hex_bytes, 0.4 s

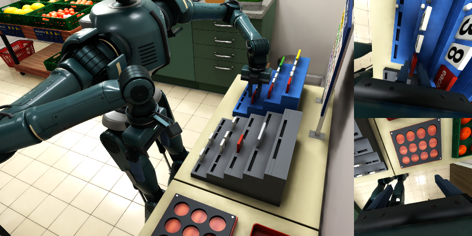R -104 473 437, 0 100 0, -45 0 -89, 110. L 259 649 916, 0 100 0, 89 0 -45, 22. Base. Camera 756, -6 63 78, 100 10 0

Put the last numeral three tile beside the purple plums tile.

8008008008008008000007D97FD715800800800CD8800800800
